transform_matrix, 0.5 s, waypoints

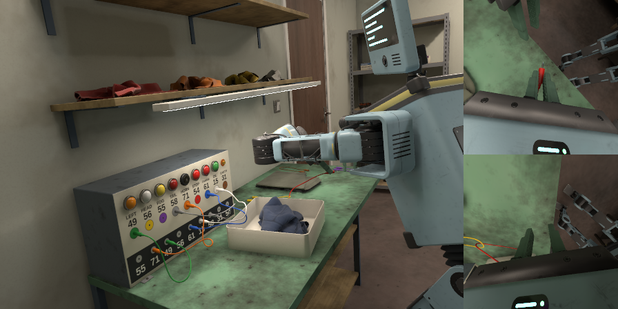R 455 -64 139, -13 16 -98, -74 -67 -1, 30. L 458 55 157, -25 -57 -78, -92 39 1, 11. Base. Camera -611 1023 560, 88 -42 -20, -45 -89 -10
right matrix: 0.655 -0.744 -0.134 0.455 -0.726 -0.668 0.161 -0.064 -0.209 -0.008 -0.978 0.139; gripper: 0.030
left matrix: -0.303 -0.919 -0.253 0.458 -0.718 0.395 -0.573 0.055 0.626 0.008 -0.780 0.157; gripper: 0.011
base: 0.000 0.000 0.000

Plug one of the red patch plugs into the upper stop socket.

right matrix: 0.199 -0.967 -0.157 0.472 -0.751 -0.254 0.610 -0.044 -0.630 -0.003 -0.777 0.120
left matrix: 0.218 -0.958 0.187 0.487 -0.712 -0.287 -0.640 0.011 0.667 0.006 -0.745 0.228; gripper: 0.000
